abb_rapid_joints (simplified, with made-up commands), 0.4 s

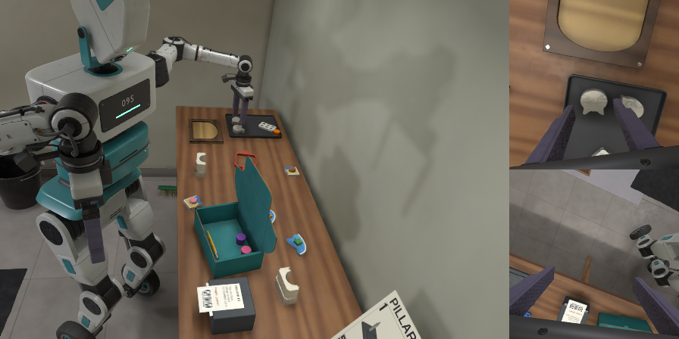R joints 150 65 -124 101 116 -107 -18, 383 -377 357, 0 0 -100, -77 64 0, 128. L joints 103 118 -107 89 84 -84 27, 179 680 75, 0 0 -100, -82 58 0, 63. Torso joints 377. Base. Camera 850 -768 955, -29 76 -59, 89 44 13
T_ROB_R: MoveAbsJ [149.5,65.2,-124.0,101.1,116.2,-106.6,-17.6], v10, fine, tool0;
T_ROB_R: g_MoveTo 128.0;
T_ROB_L: MoveAbsJ [102.7,118.3,-107.1,89.3,84.0,-84.1,26.9], v10, fine, tool0;
T_ROB_L: g_MoveTo 63.4;
Set_torso [377.0];
Set_base [0.0,0.0,0.0];

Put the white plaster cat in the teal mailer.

T_ROB_L: MoveAbsJ [102.9,117.0,-113.7,87.2,84.5,-77.6,28.3], v100, fine, tool0;
